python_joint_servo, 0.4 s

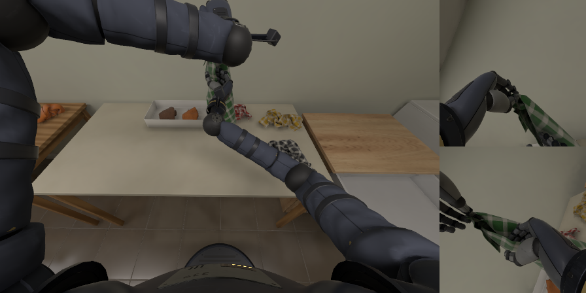R joints 52 6 -59 90 -46 -68 172, 687 25 1229, 82 51 26, 53 -85 0, 25, tips 15 27 124, 21 67 125, 4 67 125, -13 69 121, -28 70 109. L joints 127 6 -117 89 34 -82 108, 684 7 1352, 80 18 -57, -56 -13 -82, 0, tips 21 -48 121, 23 -60 127, 5 -46 121, -13 -49 122, -28 -52 110. Torso joints 766. Base. Head 0 50. Camera 127 0 1473, 64 0 -77, 0 -100 0
right.servo_j([0.907, 0.113, -1.033, 1.564, -0.806, -1.193, 3.008])
right.gripper.move(0.025)
right.move_thumb(0.015, 0.027, 0.124)
right.move_index(0.021, 0.067, 0.125)
right.move_middle(0.004, 0.067, 0.125)
right.move_ring(-0.013, 0.069, 0.121)
right.move_little(-0.028, 0.070, 0.109)
left.servo_j([2.216, 0.113, -2.039, 1.560, 0.598, -1.427, 1.879])
left.gripper.move(0.000)
left.move_thumb(0.021, -0.048, 0.121)
left.move_index(0.023, -0.060, 0.127)
left.move_middle(0.005, -0.046, 0.121)
left.move_ring(-0.013, -0.049, 0.122)
left.move_little(-0.028, -0.052, 0.110)
torso.move(0.766)
base.move(0.000, 0.000, 0.000)
head.move(-0.001, 0.875)

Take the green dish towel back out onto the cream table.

right.gripper.move(0.013)
right.move_thumb(0.015, 0.033, 0.124)
right.move_index(0.021, 0.060, 0.125)
right.move_middle(0.004, 0.059, 0.125)
right.move_ring(-0.013, 0.062, 0.121)
right.move_little(-0.028, 0.062, 0.109)
left.move_thumb(0.020, -0.076, 0.103)
left.move_index(0.019, -0.034, 0.115)
left.move_middle(0.005, -0.045, 0.120)
